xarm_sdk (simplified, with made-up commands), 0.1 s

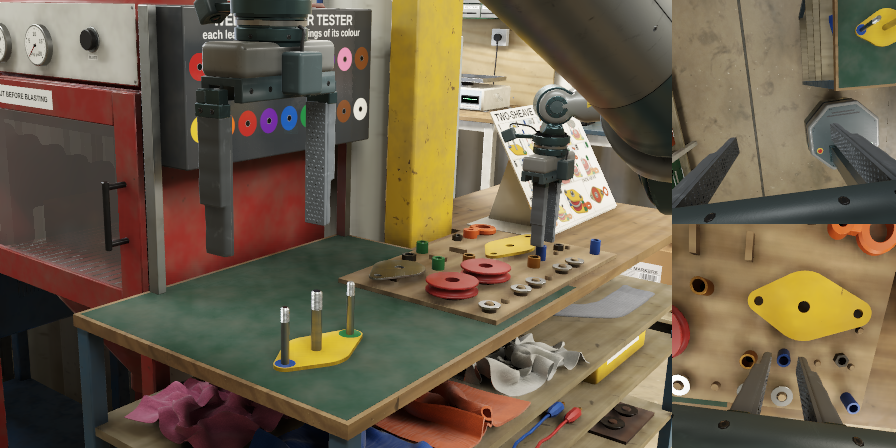R 507 -517 54, 0 0 -100, -9 -100 0, 35. L 408 417 282, 0 0 -100, 0 -100 0, 128. Base. Camera -68 985 474, 56 -79 -25, -81 -58 2
right.set_servo_cartesian([506.6, -517.4, 53.7, 180.0, -0.3, -5.0])
right.set_gripper_position(232)
left.set_servo_cartesian([408.3, 417.1, 282.3, 180.0, 0.1, 0.0])
left.set_gripper_position(850)
base.move(0.0, 0.0, 0.0)

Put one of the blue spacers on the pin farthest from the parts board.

right.set_servo_cartesian([506.9, -517.0, 36.6, 180.0, -0.3, -4.9])
left.set_servo_cartesian([408.2, 417.0, 282.4, 180.0, 0.0, 0.0])
base.move(0.0, -0.2, 0.0)
